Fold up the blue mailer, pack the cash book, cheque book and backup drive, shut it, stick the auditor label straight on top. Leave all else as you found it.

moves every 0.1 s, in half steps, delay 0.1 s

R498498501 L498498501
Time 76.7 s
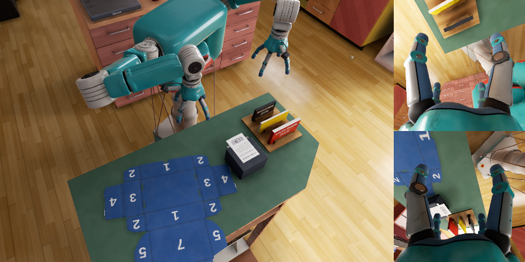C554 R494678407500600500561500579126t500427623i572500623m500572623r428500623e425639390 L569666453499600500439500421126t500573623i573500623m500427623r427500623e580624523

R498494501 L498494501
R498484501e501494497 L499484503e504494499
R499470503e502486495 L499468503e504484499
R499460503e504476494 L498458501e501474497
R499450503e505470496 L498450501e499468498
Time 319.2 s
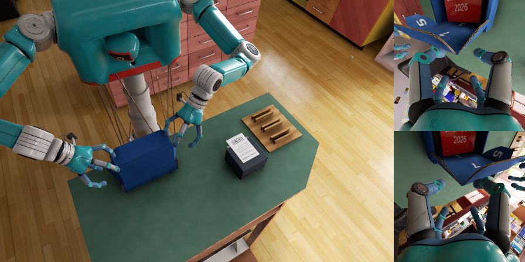C554 R432675343559580509578446468070t500458623i541500623m500542623r458500623e337641372 L484676372459580456517554582070t500542623i541500623m500459623r459500623e543658452

R517516505525514498500 L487516492512486523500
R502516506533516491500 L494516502512484534500
R495514510537518485500 L497516510507482540500
R493514511537520479500 L496514512502480544500
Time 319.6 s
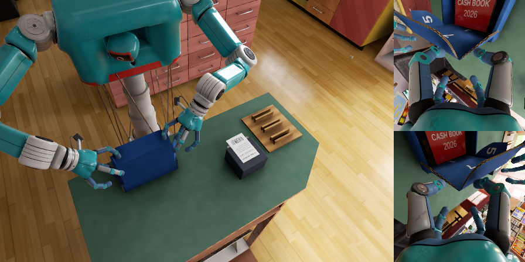C554 R435679344564575519571452449070t500458623i541500623m500542623r458500623e340645372 L482680370448574458498548588070t500542623i541500623m500459623r459500623e540662452

R495514510535520473500 L493514511496480544500
R499514511532518470500 L492514507491482541500
R502512512527518467500 L489514506487482541500
R502510512521518468500e477548531 L491510503485484535500
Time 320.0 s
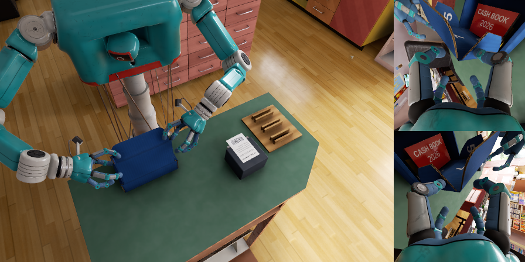C554 R435682346580554526553455428069t500459623i541500623m500542623r458500623e335655377 L480683371434554448470545584070t500542623i541500623m500459623r459500623e539675462

R503506508512512479500 L492506503491490522500t500500501
L496498501496496508500
hold
R501498502499500498500 L498498501
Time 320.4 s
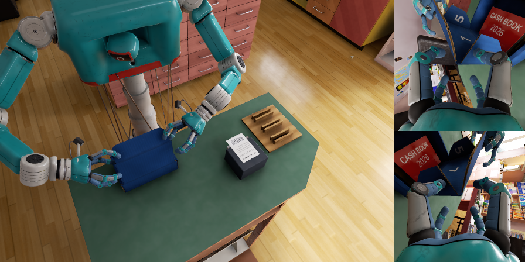C554 R435683347588542523543455422069t500459623i541500623m500542623r458500623e332661381 L479684372431541441459545579070t500541623i541500623m500459623r459500623e536683469

R499498504
hold
R499498504t500499499 L497500503497500499500
R495506510491496493500 L493508509489506498500t500501500
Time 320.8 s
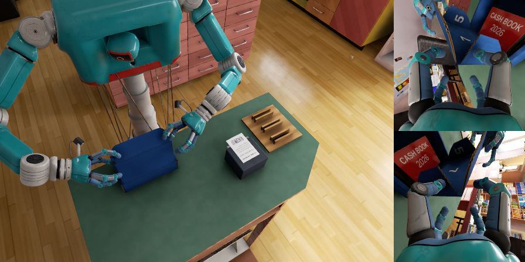C554 R435683347588541523542454422069t500459623i541500623m500542623r458500623e332661381 L479684372431542441459545579070t500541624i541500623m500459623r459500623e536683469

R490516520481490483500t500499500 L489518517477512495500
R489516529474484479500 L484518522469516490500
R488512534469480479500 L480514528466520486500
R488514534468478481500 L478514529465522485500
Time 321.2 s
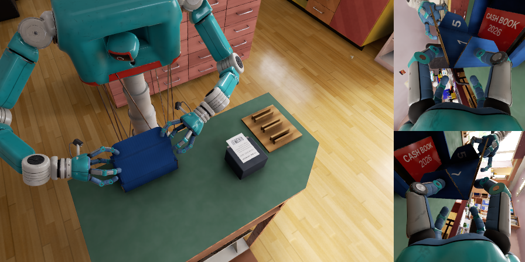C554 R433686352590535526543439434070t500458623i542500623m500542623r458500623e330667385 L477687375427535441470561573070t500542623i543500623m500459623r459500623e535687473

R489514536468478481500 L476516529466522482500
R487516536464476483500 L477518531465524478500t500500499
R488520538463474485500 L475522532466526476500i497500499
R490522537461474490500 L475526532469526471500
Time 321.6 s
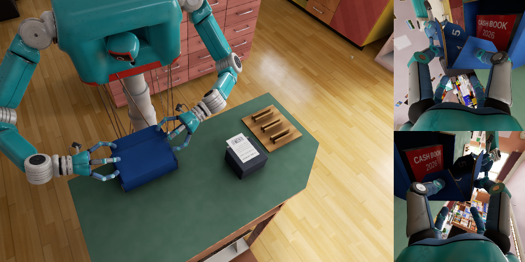C554 R431689359589531533543419460070t500458623i542500623m500542623r458500623e329673390 L472690382422530446490581558071t500542623i544500623m500459623r459500623e534690478

R487526536457480498500e483500512 L478528533474522462500i496500499
R482528534452496519500t500501500e456470507 L481530536489506449500i496500500
R478526533452510533500 L487528536501490441500t500500501
R484512520471510525500 L495514523503488461500i495500500
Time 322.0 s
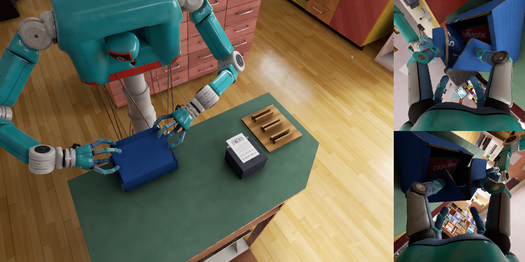C554 R427696367583548528552415492070t500458623i542500623m500542623r458500623e325672393 L467697389428547449523585547071t500542622i543500623m500459623r459500623e536689479

R494502506 L500502506501494485500
R499498498499502503500
L502500499
Li496500500
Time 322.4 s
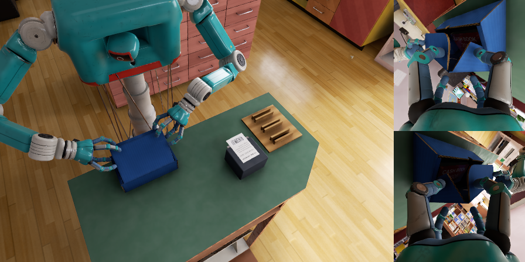C554 R426697368580557521558419497070t500458623i542500623m500542623r458500623e320667392 L467699391437556447531582549070t500542623i542500623m500459623r459500623e538687479

R499496503
R498488505 Li496500500
R495480510499502503500
R494478513486516515500
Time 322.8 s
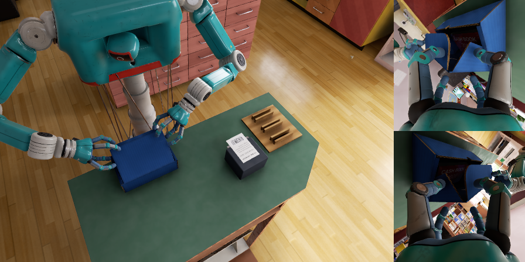C554 R425696369580557521559419497070t500458623i542500623m500542623r458500623e319666393 L467699391437556447531582549070t500542623i542500623m500459623r459500623e538687479

R492480513473530531500
R493480515466538537500e495458480
R494480513466540537500e520490478 Li496500500
R494480508466542535500
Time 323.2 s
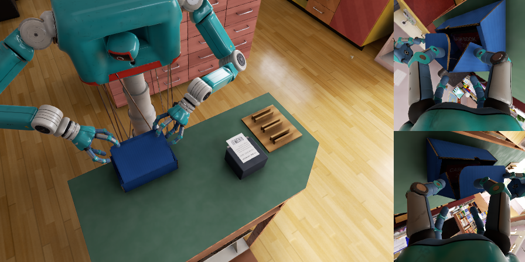C554 R424693371566574492575433497070t500458623i542500623m500542623r458500623e316657390 L467698391437556447531582549070t500542623i542500623m500459623r459500623e538687479

R494480506464542536500
R499482503464544538500
R507486502468540535500
R529490517480524522500
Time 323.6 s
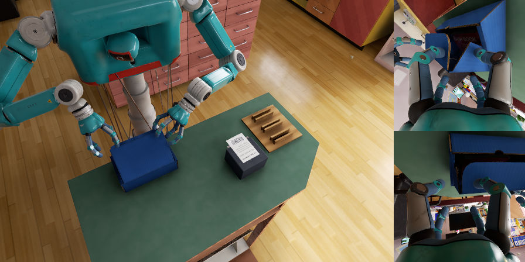C554 R423689372537582455587453486070t500458623i542500623m500542623r458500623e331661382 L467698391437556447531582549070t500542623i542500623m500459623r459500623e538687479

R553494537493510509500 L501496502
R568498542 L503484508i495500500
R571500539 L508470512500502494500
R559508524 L522450497495520468500
